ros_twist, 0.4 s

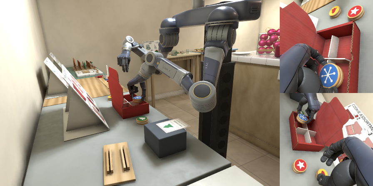R 341 -338 179, 12 18 -98, 55 81 22, 24, tips 15 27 124, 23 66 126, 6 66 126, -10 41 66, -21 39 59. L 391 -33 79, 5 3 -100, -59 81 0, 32, tips 15 -15 124, 15 -78 125, 6 -45 63, -10 -43 56, -22 -42 51. Base. Camera 715 831 397, -35 -89 -30, -92 38 -6

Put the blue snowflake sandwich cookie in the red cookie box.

right_twist: {linear: {x: 0.000, y: 0.000, z: 0.000}, angular: {x: 0.00, y: 0.00, z: 0.00}}
right_gripper: {position: 0.024}
right_thumb: {thumb_x: 0.000, thumb_y: 0.000, thumb_z: 0.000}
right_index: {index_x: 0.000, index_y: 0.000, index_z: 0.000}
right_middle: {middle_x: 0.000, middle_y: 0.000, middle_z: 0.000}
right_ring: {ring_x: 0.000, ring_y: 0.000, ring_z: 0.000}
right_little: {little_x: 0.000, little_y: 0.000, little_z: 0.000}
left_twist: {linear: {x: 0.008, y: 0.003, z: -0.075}, angular: {x: -0.02, y: 0.01, z: 0.00}}
left_gripper: {position: 0.016}
left_thumb: {thumb_x: 0.000, thumb_y: 0.000, thumb_z: 0.000}
left_index: {index_x: 0.000, index_y: 0.000, index_z: 0.000}
left_middle: {middle_x: 0.000, middle_y: 0.000, middle_z: 0.000}
left_ring: {ring_x: 0.000, ring_y: 0.000, ring_z: 0.000}
left_little: {little_x: 0.000, little_y: 0.000, little_z: 0.000}
cmd_vel: {linear: {x: 0.000, y: 0.000}, angular: {z: 0.000}}
